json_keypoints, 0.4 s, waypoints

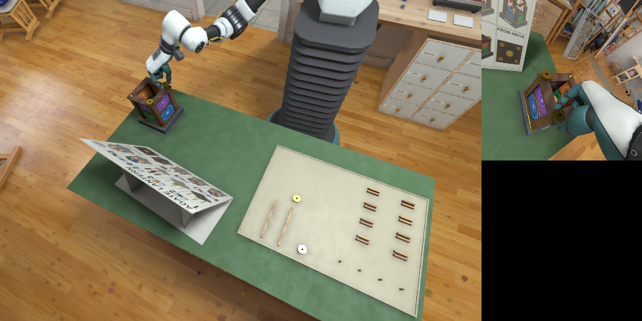R 503 -561 172, -2 -1 -100, 61 -79 0, 5, tips 5 33 125, 25 61 126, 7 45 69, -10 42 62, -21 40 56. Base. Camera 1047 -35 823, -43 -19 -88, -33 94 -4
{"arm": {"points": [505.0, -560.3, 292.1, 495.4, -551.1, 172.2, 510.8, -571.2, 172.1], "thumb": [5.1, 32.6, 124.9], "index": [24.9, 60.6, 126.0], "middle": [6.8, 45.2, 69.3], "ring": [-10.0, 41.8, 61.8], "little": [-21.2, 40.4, 56.3]}, "base": [0.0, 0.0, 0.000]}

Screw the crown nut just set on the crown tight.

{"arm": {"points": [503.0, -560.3, 292.2, 496.4, -553.5, 172.1, 508.6, -569.4, 172.2], "thumb": [19.7, 43.9, 120.9], "index": [17.5, 50.6, 122.0], "middle": [6.8, 45.1, 67.5], "ring": [-10.1, 41.8, 61.7], "little": [-20.8, 40.5, 56.5]}, "base": [0.0, 0.0, -0.001]}
